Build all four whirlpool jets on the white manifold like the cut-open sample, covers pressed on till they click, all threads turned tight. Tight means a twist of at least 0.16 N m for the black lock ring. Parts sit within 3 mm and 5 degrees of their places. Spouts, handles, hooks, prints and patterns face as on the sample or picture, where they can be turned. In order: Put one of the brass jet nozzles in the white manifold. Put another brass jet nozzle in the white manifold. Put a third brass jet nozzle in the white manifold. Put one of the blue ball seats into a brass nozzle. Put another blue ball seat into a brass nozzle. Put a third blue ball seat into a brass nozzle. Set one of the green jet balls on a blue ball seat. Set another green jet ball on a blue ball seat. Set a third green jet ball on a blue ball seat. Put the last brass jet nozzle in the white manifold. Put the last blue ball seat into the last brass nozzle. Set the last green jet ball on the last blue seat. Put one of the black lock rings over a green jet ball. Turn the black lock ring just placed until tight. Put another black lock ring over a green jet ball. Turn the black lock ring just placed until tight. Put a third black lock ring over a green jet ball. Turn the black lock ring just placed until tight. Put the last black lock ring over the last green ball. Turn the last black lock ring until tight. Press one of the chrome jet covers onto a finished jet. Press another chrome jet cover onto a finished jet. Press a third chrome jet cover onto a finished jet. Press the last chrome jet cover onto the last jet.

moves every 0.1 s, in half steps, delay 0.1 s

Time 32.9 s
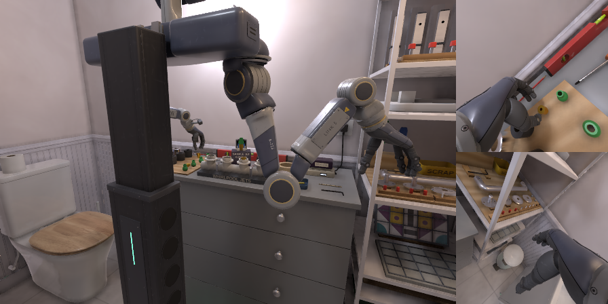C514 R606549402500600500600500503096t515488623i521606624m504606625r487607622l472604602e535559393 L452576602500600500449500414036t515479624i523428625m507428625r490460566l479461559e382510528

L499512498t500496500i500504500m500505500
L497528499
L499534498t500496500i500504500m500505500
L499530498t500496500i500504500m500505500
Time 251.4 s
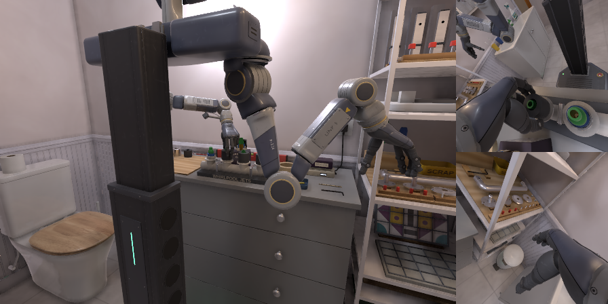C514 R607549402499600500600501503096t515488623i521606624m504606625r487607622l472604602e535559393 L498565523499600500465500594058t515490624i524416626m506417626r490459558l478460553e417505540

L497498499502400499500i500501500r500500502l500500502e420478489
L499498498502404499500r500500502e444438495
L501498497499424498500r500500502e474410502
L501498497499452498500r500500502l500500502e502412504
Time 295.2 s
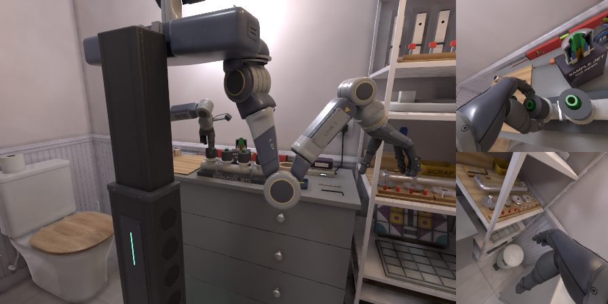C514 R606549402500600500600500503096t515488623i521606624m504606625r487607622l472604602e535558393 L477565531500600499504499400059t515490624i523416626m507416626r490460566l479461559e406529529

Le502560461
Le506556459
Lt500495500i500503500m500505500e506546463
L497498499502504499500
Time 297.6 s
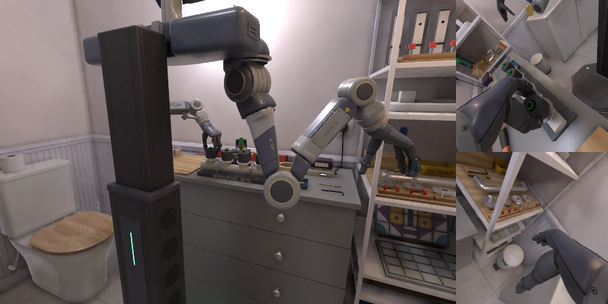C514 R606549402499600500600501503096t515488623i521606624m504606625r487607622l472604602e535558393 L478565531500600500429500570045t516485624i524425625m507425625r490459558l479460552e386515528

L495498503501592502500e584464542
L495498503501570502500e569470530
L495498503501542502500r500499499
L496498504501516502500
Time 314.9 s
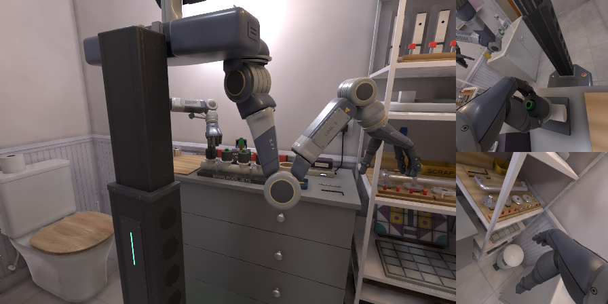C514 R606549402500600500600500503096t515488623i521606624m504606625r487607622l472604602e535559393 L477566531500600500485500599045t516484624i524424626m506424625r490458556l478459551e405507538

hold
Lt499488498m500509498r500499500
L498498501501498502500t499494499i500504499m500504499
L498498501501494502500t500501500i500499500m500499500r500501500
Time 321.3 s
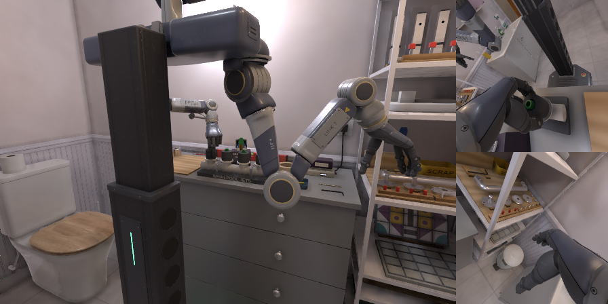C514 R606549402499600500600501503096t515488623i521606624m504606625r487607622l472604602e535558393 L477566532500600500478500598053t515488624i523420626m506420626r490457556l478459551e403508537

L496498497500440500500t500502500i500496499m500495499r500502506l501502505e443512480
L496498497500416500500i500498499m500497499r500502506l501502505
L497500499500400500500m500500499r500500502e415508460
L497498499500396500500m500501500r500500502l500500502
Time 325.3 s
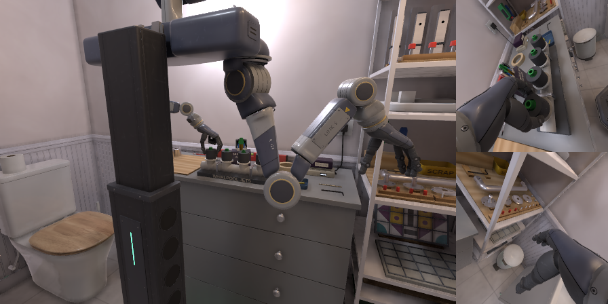C514 R606549402499600500600501503096t515488623i521606624m504606625r487607622l472604602e535559393 L477566531500600500400500507044t520484624i523424626m506425625r490459558l478459552e376505525

L497498499499542498500
L498498496t490482497i500512498r499499499
Lt487483496r499498499
hold
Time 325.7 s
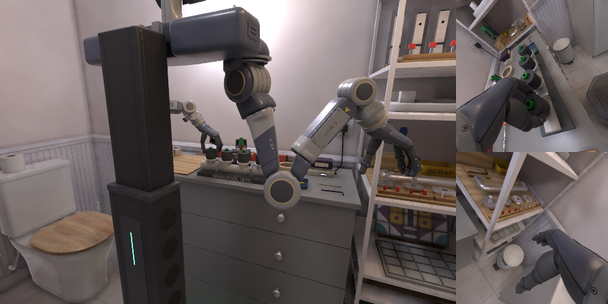C514 R606549402500600500600500503096t515488623i521606624m504606625r487607622l472604602e535559393 L477566531500600500403500523044t523483625i523423626m506425625r490457556l478458551e377507526

Lt486482496m501508498r500499500
L497500499t493491499i500506499m501504499
Lt501500500i499500500m500501500r500501500
L496502502t501501500i499498500m500499500
Lt500503500i499497500m500498500
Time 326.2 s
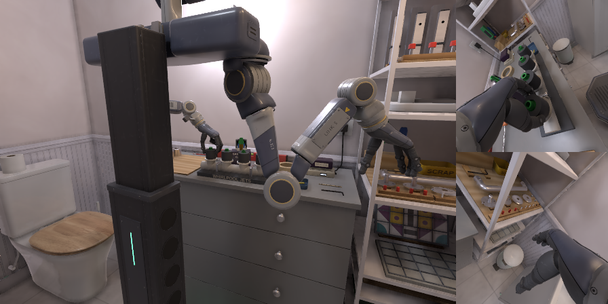C514 R606549402500600500600500503096t515488623i521606624m504606625r487607622l472604602e535559393 L477566531500600500403500524046t523484625i523422626m505424625r490457556l478458551e377507526

Lt499504500i500496500m500496500
Lt498507500i500493500m500492500r500501502l500501501
L499492498t495513500i501487500m500485500r500501504l501502505
L497478499t494511500m501488500r500503505l500501504
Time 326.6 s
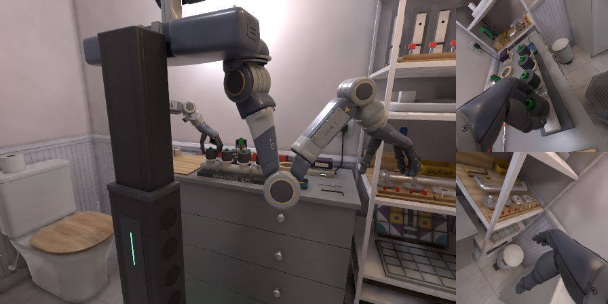C514 R606549402500600500600500503096t515488623i521606624m504606625r487607622l472604602e535559393 L477566532500600500403500525059t522490625i523416626m505417625r490458557l478459551e377507526

L488460508500494500500t495507500r500501506l501502504
L473442523500484500500t497502500l501501504
L456436538500480500500t498500500r500499503l501501504e465460480
L440442550500478500500r500500502l500500502e458464470
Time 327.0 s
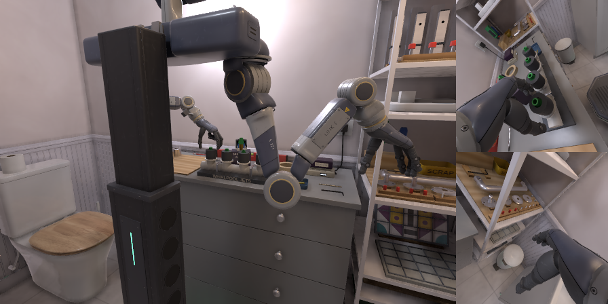C514 R606549402499600500600501503096t515488623i521606624m504606625r487607622l472604602e535559393 L475558534500600500402500519077t516500625i524407626m506408625r490460563l479461557e374503524

L427454559500478500500r500500502l500500502e459478463
L419468561500478500500e461488459
L414476560500478500500r500500501e459494454
L408482553500478500500e463494454
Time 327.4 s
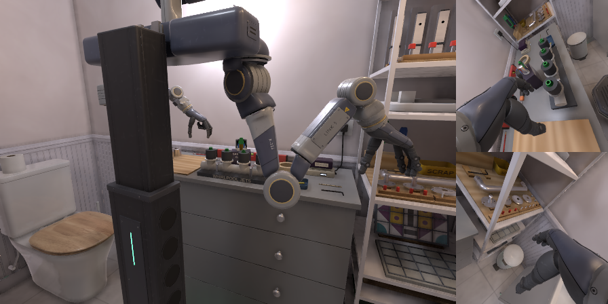C514 R606549402500600500600500503096t515488623i521606624m504606625r487607622l472604602e535558393 L457547549501600500400501500077t515499625i524407626m506407625r490460566l478461560e362498513

L405490546501478502500
L402496541501478502500
L400500533500478500500e472504449
L398504525500478500500e473504446
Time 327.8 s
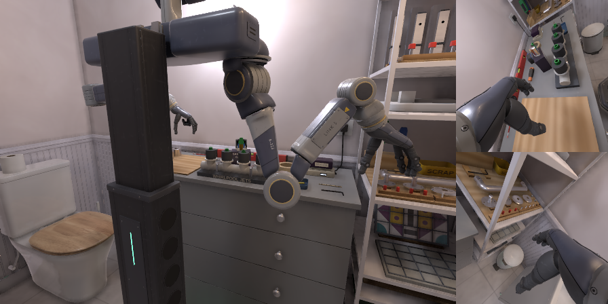C514 R606549402500600500600500503096t515488623i521606624m504606625r487607622l472604602e535558393 L436545559500600500401500483077t515499625i524407626m506407625r490460566l478461560e354498501

L395512515501478502500e476508443
L395518509501478502500e477508442
L398528502500478500500e482514442
L402538496500478500500e486522442
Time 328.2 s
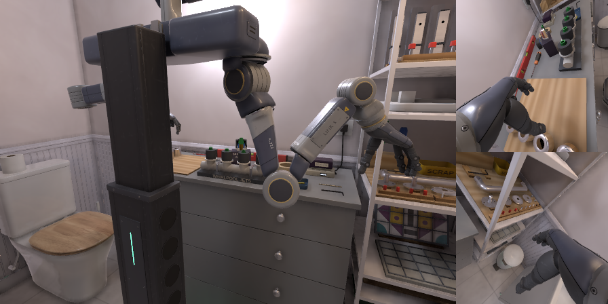C514 R606549402500600500600500503096t515488623i521606624m504606625r487607622l472604602e535559393 L412549563500600500406500466077t515499625i524407626m506407625r490460566l478461560e349501488

L411552492500478500500e491524446
L423570490500478500500
L442578491501478502500e494502467
L463578494499478503500e491460487
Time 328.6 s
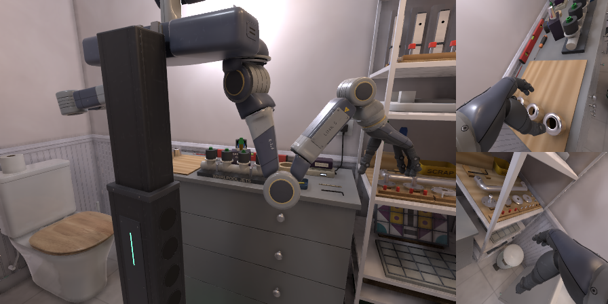C514 R606549402500600500600500503096t515488623i521606624m504606625r487607622l472604602e535559393 L395560561501600500412501452077t515499625i524407626m506407625r490460566l478461560e348506479

L478568496498480501500e494460501
L492550497500484500500e497484499
L497528499503488501500e499494498
L501510497
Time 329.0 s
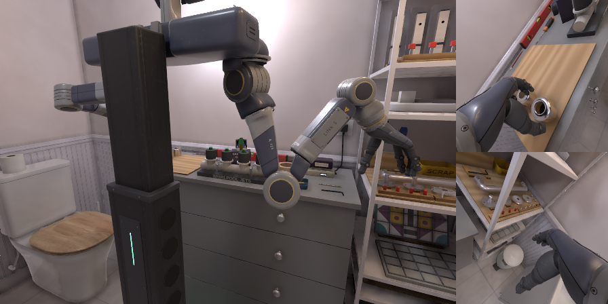C514 R606549402500600500600500503096t515488623i521606624m504606625r487607622l472604602e535558393 L389576561500600500421500439077t515499625i524407626m506407625r490460566l478461560e347500477

hold
L501498497
hold
hold
hold
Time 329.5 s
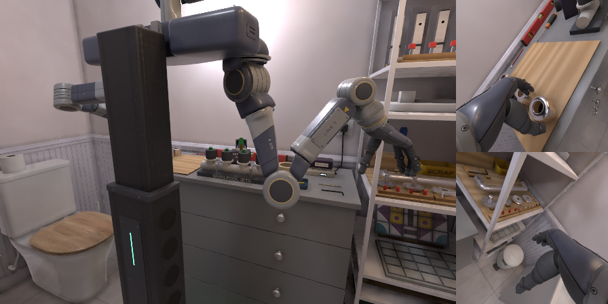C514 R606549402500600500600500503096t515488623i521606624m504606625r487607622l472604602e535558393 L389576560500600500422500438077t515499625i524407626m506407625r490460566l478461560e347500477

L502498499
hold
L501498497
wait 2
L501510497t500498500i500502500m500503500
L501522497t500496500i500504500m500505500
L499524498m500505500
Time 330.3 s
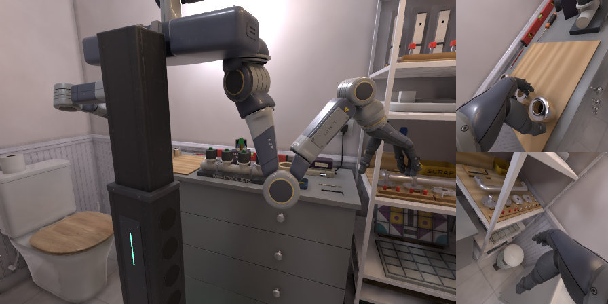C514 R606549402500600500600500503096t515488623i521606624m504606625r487607622l472604602e535558393 L390578560500600500422500438075t515498625i524408626m506409625r490460566l478461560e347502477

L499522498t500496500i500504500m500505500
L499518498t499496500i500504500m500505500
L499512498i500504500m500505500
Lt500497500i500504500m500505500
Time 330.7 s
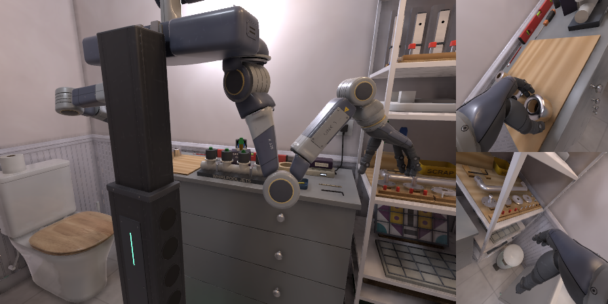C514 R606548402500600500600500503096t515488623i521606624m504606625r487607622l472604602e535558393 L390583560500600500422500438064t515493625i524413626m506416625r490460566l478461560e347505477

Lt500497500i500504500m500505500
Lt500497500i500504500m500505500
Lt500497500i500505500m500505500
Lt500501500i500505500m500500499
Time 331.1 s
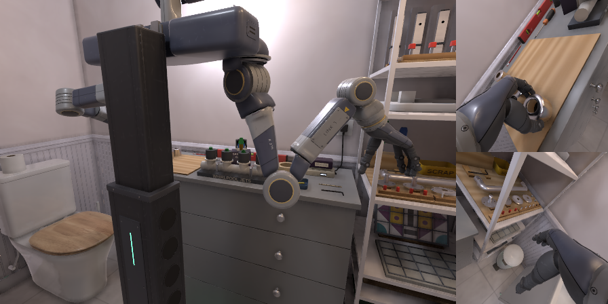C514 R606549402500600500600500503096t515488623i521606624m504606625r487607622l472604602e535558393 L390583560500600500422500438057t515491625i523418626m506421626r490460566l478461560e347505477

L501496497i500505500m500499500
L505486497500502500500i500502500
L514474497500506500500t500491499i500503499m500505499r500500499l500500499e496476506
L537458493500508500500t501482498i500506499m500509498r500500497l501500497
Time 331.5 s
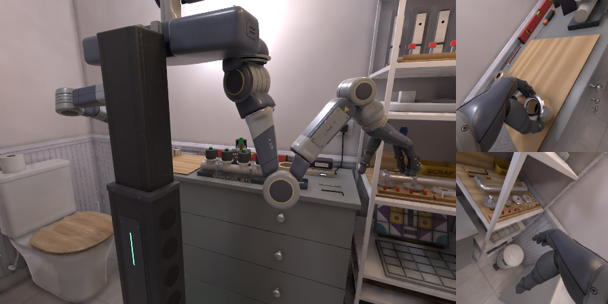C514 R606549402500600500600500503096t515488623i521606624m504606625r487607622l472604602e535558393 L390581560500600500421500439057t515493625i524422626m506420625r490460566l478461560e347502478

L559446488500510500500t502476497i499510498m500511497
L580444484500510500500t502478498r500500497l501499497
L590448483500510500500t501477497i499513498m499513497r500500497l501499497e505452536
L596452482499510498500e507448541
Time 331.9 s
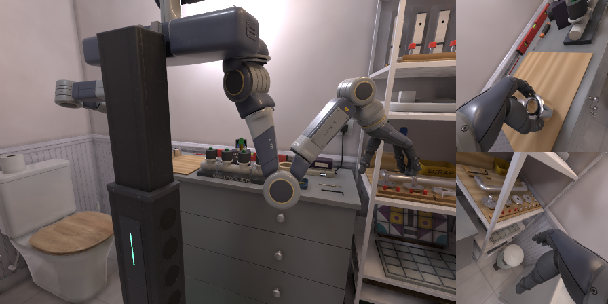C514 R606548402500600500600500503096t515488623i521606624m504606625r487607622l472604602e535558393 L402571558500600500417500444052t515489624i524422625m506422625r490460563l479461557e347496480

L598456482499510498500r500500497l500500498
L600460481500510500500
L599462479500510500500r500499497l500500498e526458561
L600464476500510500500e533454564
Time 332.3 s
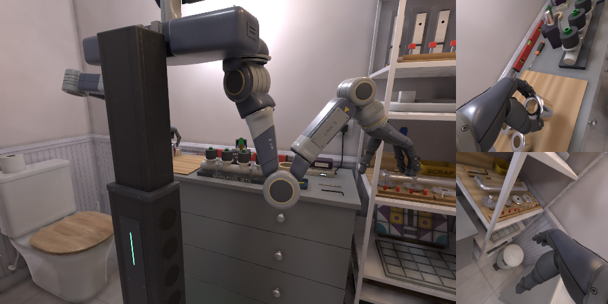C514 R606549402500600500600500503096t515488623i521606624m504606625r487607622l472604602e535558393 L427561554500600500412499452052t515490624i524423625m506422625r490460559l479460554e351482495

L599468474499510498500e540456565
L600468472501510497500m500512498r499499499l500499499e546456564
L601470469502510499500e549474565
L599472465500510500500e549496565
